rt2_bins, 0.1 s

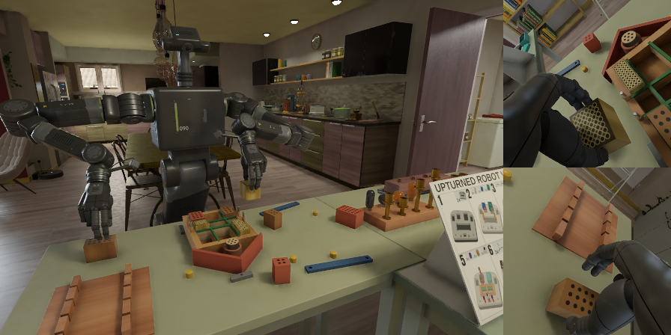R 310 -360 87, 0 0 -100, 97 -23 0, 66, tips 15 7 124, 24 87 126, 6 88 126, -10 40 66, -21 39 59. L 353 102 161, 0 0 -100, -99 13 0, 56, tips 15 -7 125, 23 -78 125, 7 -78 125, -10 -42 56, -22 -42 51. Base. Camera 1147 -336 462, -84 47 -26, 49 87 -1

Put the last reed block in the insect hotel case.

0 128 125 127 129 129 132 80 128 128 128 128 128 128 128 128 128 128 128 128 128 128 128 123 114 128 128 128 128 145 128 128 128 128 128 128 128 128 128 128 128 128 128 128 128 128 128 128
